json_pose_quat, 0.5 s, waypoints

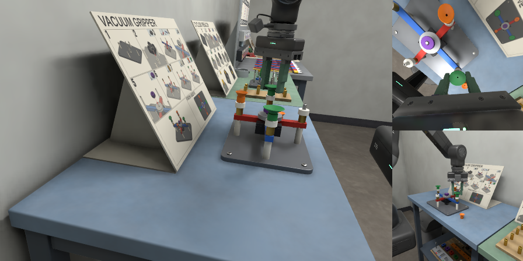R 452 -29 115, 0 0 -100, 84 -55 0, 37. Camera 426 703 257, 27 -89 -36, -95 -31 5
{"arm": {"position": [0.452, -0.029, 0.115], "rotation": [0.001, 0.879, 0.477, 0.002], "gripper": 0.037}}

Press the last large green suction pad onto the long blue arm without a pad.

{"arm": {"position": [0.453, -0.029, 0.117], "rotation": [0.001, 0.880, 0.476, 0.002], "gripper": 0.051}}
